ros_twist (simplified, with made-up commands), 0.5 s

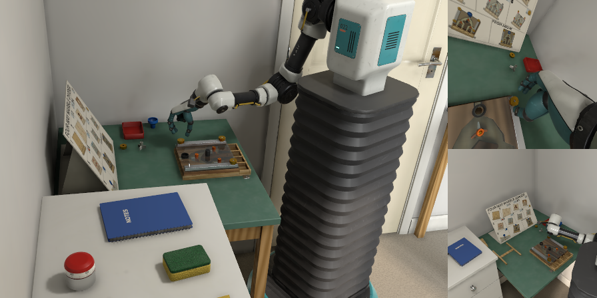R 410 -415 97, 0 0 -100, 47 -88 0, 37, tips 15 21 124, 24 73 125, 7 73 126, -10 40 66, -22 39 59. Base. Camera 1337 1000 978, -55 -68 -49, -80 60 6

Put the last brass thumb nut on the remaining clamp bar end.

twist: {linear: {x: -0.001, y: -0.001, z: -0.001}, angular: {x: 0.00, y: 0.00, z: 0.00}}
gripper: {position: 0.037}
thumb: {thumb_x: 0.000, thumb_y: 0.000, thumb_z: 0.000}
index: {index_x: 0.000, index_y: 0.000, index_z: 0.000}
middle: {middle_x: 0.000, middle_y: 0.000, middle_z: 0.000}
ring: {ring_x: 0.000, ring_y: 0.000, ring_z: 0.000}
little: {little_x: 0.000, little_y: 0.000, little_z: 0.000}
cmd_vel: {linear: {x: 0.003, y: -0.042}, angular: {z: 0.260}}
